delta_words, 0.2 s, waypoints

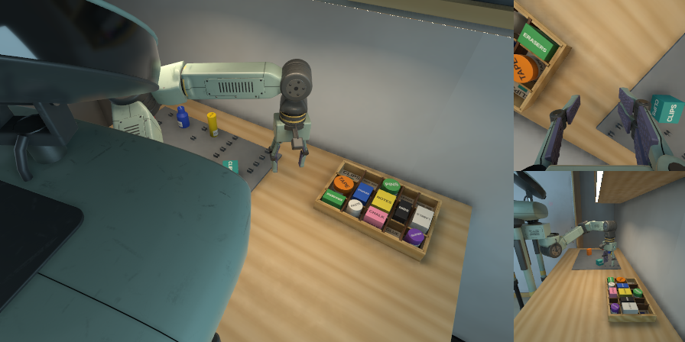R 86 576 598, 0 100 0, -100 0 -10, 63. Base. Camera 677, 0 71 70, 100 0 0

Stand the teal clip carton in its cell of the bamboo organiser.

R left 18 away 3 ccw 10 B500500500
